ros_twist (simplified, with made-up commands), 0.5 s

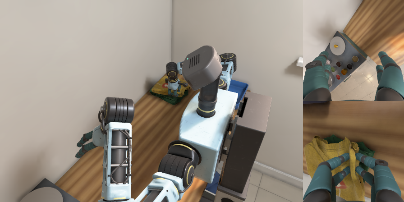R 360 -476 62, 0 -28 -96, -1 96 -28, 8, tips 18 -14 129, 19 10 128, -19 12 129, -19 -12 128. L 298 312 401, 42 3 -91, -74 -56 -37, 112, tips 19 66 131, 19 -66 131, -19 -66 131, -19 67 131. Base. Camera -82 653 987, 37 -68 -63, -89 -45 -4

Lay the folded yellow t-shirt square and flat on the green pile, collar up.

right_twist: {linear: {x: 0.001, y: -0.001, z: 0.002}, angular: {x: 0.00, y: 0.00, z: 0.00}}
right_gripper: {position: 0.000}
right_thumb: {thumb_x: 0.000, thumb_y: 0.006, thumb_z: 0.001}
right_index: {index_x: 0.000, index_y: -0.006, index_z: -0.001}
right_middle: {middle_x: 0.000, middle_y: -0.007, middle_z: -0.001}
right_ring: {ring_x: 0.000, ring_y: 0.007, ring_z: 0.000}
left_twist: {linear: {x: 0.000, y: 0.001, z: 0.000}, angular: {x: 0.00, y: 0.00, z: 0.00}}
left_gripper: {position: 0.112}
left_thumb: {thumb_x: 0.000, thumb_y: 0.000, thumb_z: 0.000}
left_index: {index_x: 0.000, index_y: 0.000, index_z: 0.000}
left_middle: {middle_x: 0.000, middle_y: 0.000, middle_z: 0.000}
left_ring: {ring_x: 0.000, ring_y: 0.000, ring_z: 0.000}
cmd_vel: {linear: {x: 0.000, y: 0.000}, angular: {z: 0.000}}
